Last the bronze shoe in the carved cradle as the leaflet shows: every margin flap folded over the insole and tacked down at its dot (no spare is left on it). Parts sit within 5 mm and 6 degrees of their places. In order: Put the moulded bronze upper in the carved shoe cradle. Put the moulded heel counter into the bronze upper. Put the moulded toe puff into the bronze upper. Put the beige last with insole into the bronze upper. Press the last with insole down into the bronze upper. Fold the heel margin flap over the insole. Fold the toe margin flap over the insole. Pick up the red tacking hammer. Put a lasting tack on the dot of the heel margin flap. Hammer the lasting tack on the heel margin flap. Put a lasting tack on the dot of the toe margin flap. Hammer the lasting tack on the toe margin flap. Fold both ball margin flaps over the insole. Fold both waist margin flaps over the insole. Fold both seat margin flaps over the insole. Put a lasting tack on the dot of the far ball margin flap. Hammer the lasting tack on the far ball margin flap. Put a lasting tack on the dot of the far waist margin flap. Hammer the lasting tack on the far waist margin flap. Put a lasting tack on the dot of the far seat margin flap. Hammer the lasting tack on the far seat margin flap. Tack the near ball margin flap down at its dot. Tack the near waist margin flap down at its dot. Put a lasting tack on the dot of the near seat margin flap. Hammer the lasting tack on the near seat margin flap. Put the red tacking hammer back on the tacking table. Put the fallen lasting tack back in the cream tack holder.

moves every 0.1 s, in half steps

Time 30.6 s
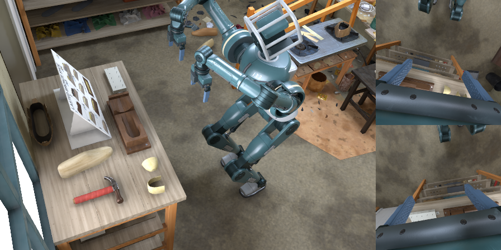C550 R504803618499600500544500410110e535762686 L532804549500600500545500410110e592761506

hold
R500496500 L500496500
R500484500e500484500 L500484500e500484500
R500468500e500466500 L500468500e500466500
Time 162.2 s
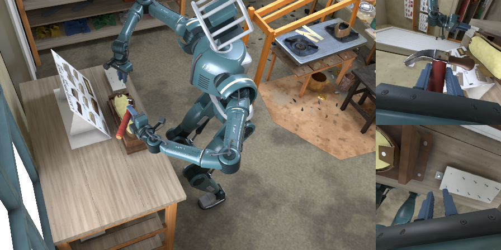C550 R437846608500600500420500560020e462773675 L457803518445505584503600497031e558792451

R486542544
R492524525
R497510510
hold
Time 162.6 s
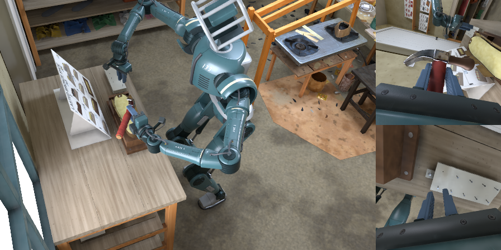C550 R435850613500600500420500560020e465776679 L457803518445505584503600497031e558792451

hold
R507482491500500500494 L502500484e506484497
R516462480 L500500464e506480497
R526446461498500500500 L494500434e506478497
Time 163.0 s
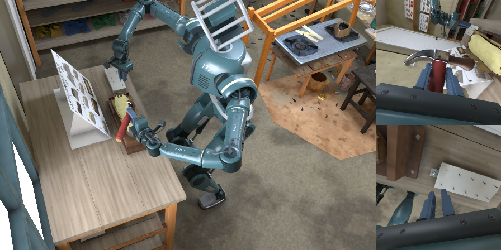C550 R437845610500600500420500560014e464775678 L457803513446504584503600497031e558789450

R534438442498500498500 L488502415502500502500e500488500
R537444422 L484500403e494496501
R537456410 L489504405502500502500
R535470404e466468419 L510502417502498502500
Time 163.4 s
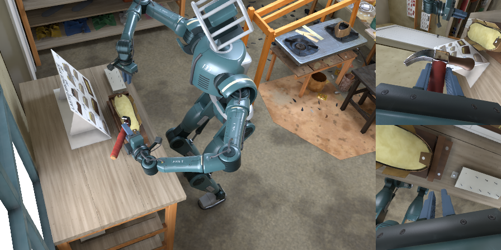C550 R445833592501600499420501560014e459768668 L454804492446503584502600498031e557788450

R530478399 L535500432502498502500
R530488395 L564500454502500502500
R528492393 L576502472
R527496389 L567500487
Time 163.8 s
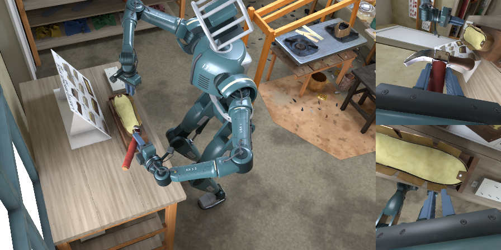C550 R452831568501600499420501560014e452763645 L468804483445502583501600499031e569787449

R527500387 L548500495
R527504385500500502500e501498383 L522500500
R527508385e510500382 L506498501
R529510389e519506388
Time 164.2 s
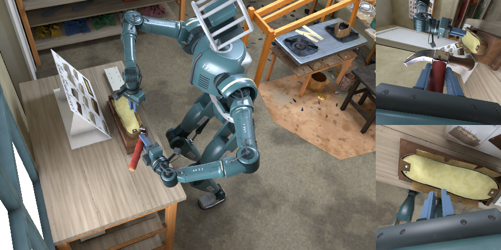C550 R458832542500600500420500560014e452763619 L473804483445502584501600499031e575787449

R528508395
R522506417
R515506444
R505502473
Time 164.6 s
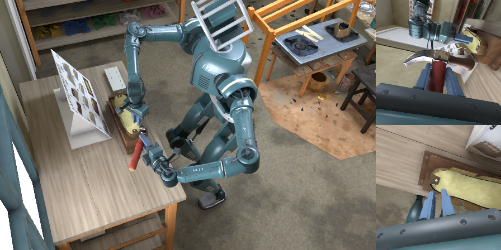C550 R463833526500600500420500560014e457766601 L473804482445502584501600499031e575787449

R501500494
hold
hold
hold
hold
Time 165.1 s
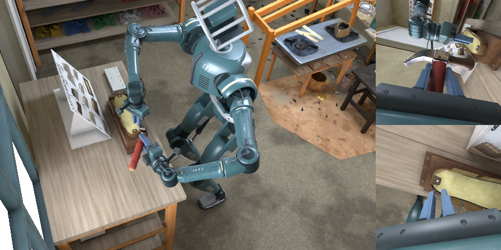C550 R463833526500600499420501560014e457766600 L473804483445502584501600499031e575787449

R498500500500508502497
R498502498498520504500
R500504496497534506500
R499504494495544509500
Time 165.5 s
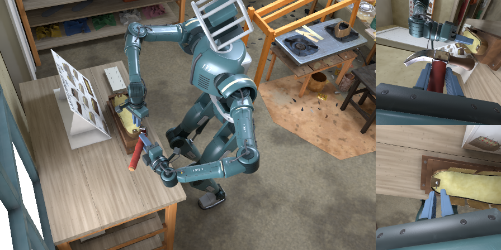C550 R462834525496600498433499574011e458765600 L473804483445502584501600499031e575787449

R497504494495550509500
R497504494495550509500
R498512496495542509500
R498520498497530506500
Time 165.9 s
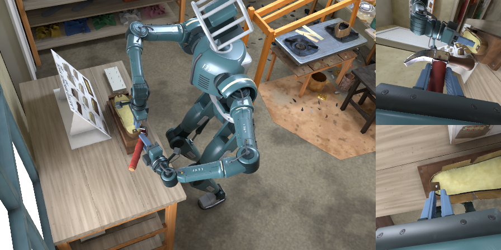C550 R462836524489599496462499592011e459763598 L473804483445502584501600499031e575787449

R500526500498516502500
R500528500498506500500
R500520500500502500500
R500512500
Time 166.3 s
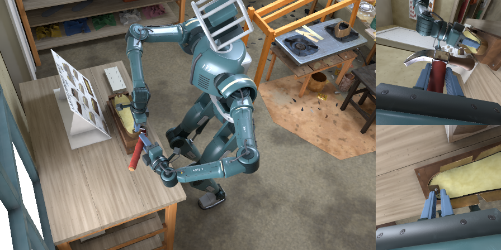C550 R462841524488599497467499594011e459765597 L473804483445502584501600499031e575787449

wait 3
R500500500
hold
R500502500
hold
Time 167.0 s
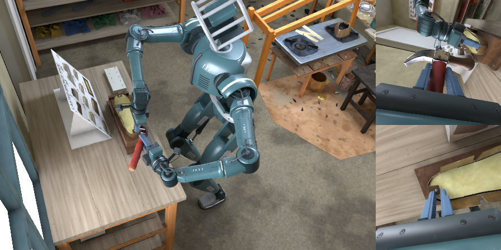C550 R462842524488599497467499594011e459765597 L473804483445502584501600499031e575787449

R500504500
hold
hold
hold
R500502502500500500497
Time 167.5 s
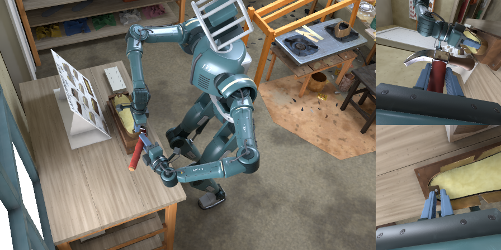C550 R462842524488599496467500594011e459765597 L473804483445502584501600499031e575787449

hold
R500504502500500500497
hold
R498502502502500500497
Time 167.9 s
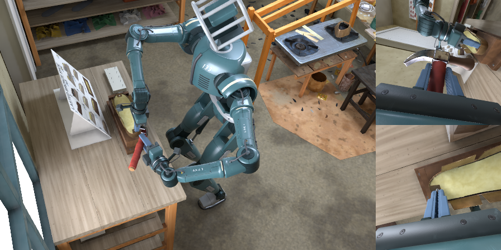C550 R462842524489599496467500594003e459765597 L473804483445502584501600499031e575787449

hold
R500502500
R500502500500500500505
hold
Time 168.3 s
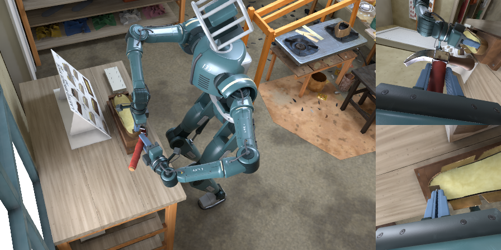C550 R462842524489599497467499594002e459765597 L473804483445502584501600499031e575787449

hold
hold
hold
hold
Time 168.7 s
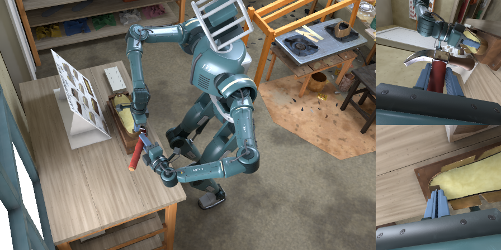C550 R462842524489599497467499594002e459765597 L473804483445502584501600499031e575787449

hold
R500498500
R500492500
R500476500
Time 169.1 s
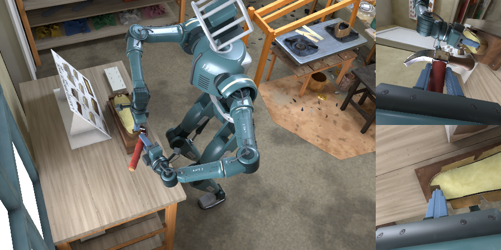C550 R461840524489599497467499594000e459765597 L473804482445502584501600499031e575787449

R500464502500500500490
R502466502
hold
R500496500
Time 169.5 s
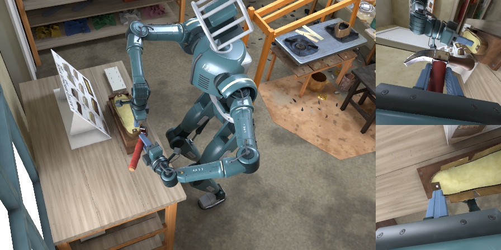C550 R462835524489599497467499594000e459762598 L473804483445502584501600499031e575787449

hold
R500500500500500500513
R500506502500496498500
R500514504500494496500
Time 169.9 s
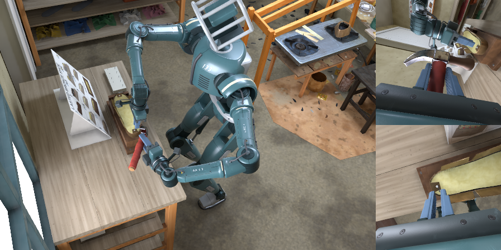C550 R462836524490599496465500594013e459763598 L473804483445502584501600499031e575787449

R498522504502492496500
R498526504502492498500
R500522502500496498500
R500514502
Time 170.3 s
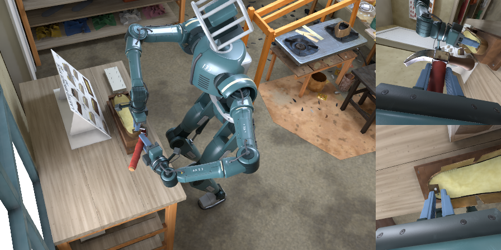C550 R461841525492600496461500592013e458766599 L473804483445502584501600499031e575787449

hold
hold
hold
R500502500
hold
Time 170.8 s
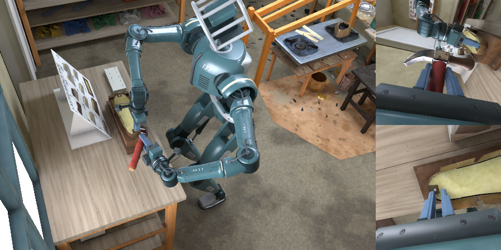C550 R461841525492600496461500592013e458766599 L473804483445502584501600499031e575787449

R500502500
R500502500
R500502502
R499502506
